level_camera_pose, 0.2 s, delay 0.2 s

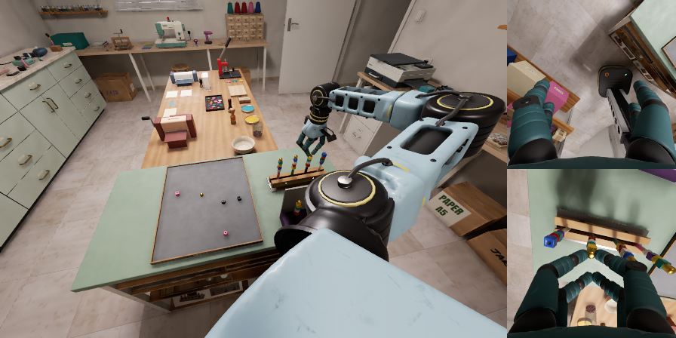R 216 461 550, -1 100 3, -89 0 -45, 7, tips 19 -12 130, 19 12 131, -19 7 129, -19 -5 129. L -471 259 -136, 0 100 0, 58 0 81, 112, tips 19 66 131, 19 -66 131, -19 -66 131, -19 66 131. Base. Head -54 46. Camera 618, 0 72 69, 100 0 0
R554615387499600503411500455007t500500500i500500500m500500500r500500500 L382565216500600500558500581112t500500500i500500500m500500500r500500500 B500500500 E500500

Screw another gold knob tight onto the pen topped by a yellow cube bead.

R558615387502600503412500548000t500508497i500487494m500492497r500507497
